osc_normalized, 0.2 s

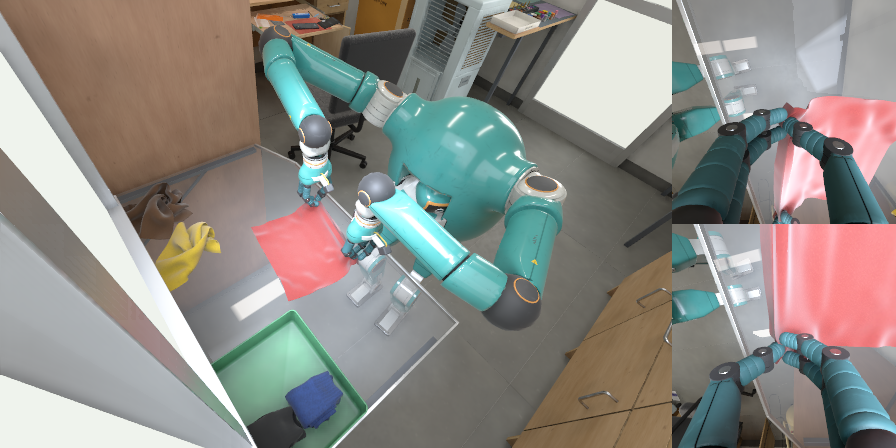R 367 -196 904, -9 1 -100, 97 -21 -9, 0, tips 0 -8 144, 12 3 146, -12 5 145. L 408 5 904, -3 -1 -100, 97 -24 -3, 0, tips 0 7 146, 12 -5 147, -12 -4 147. Base. Camera 814 228 1574, -50 -38 -78, -71 69 12

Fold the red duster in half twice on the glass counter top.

[0.060, -0.023, 0.060, 0.014, 0.037, -0.001, 1.00, 0.000, 0.000, 0.000, 0.000, 0.000, 0.000, 0.000, 0.000, 0.000, 0.063, -0.021, 0.058, -0.010, 0.043, -0.002, 1.00, 0.000, 0.000, 0.000, 0.000, 0.000, 0.000, 0.000, 0.000, 0.000, 0.000, 0.000, 0.000]
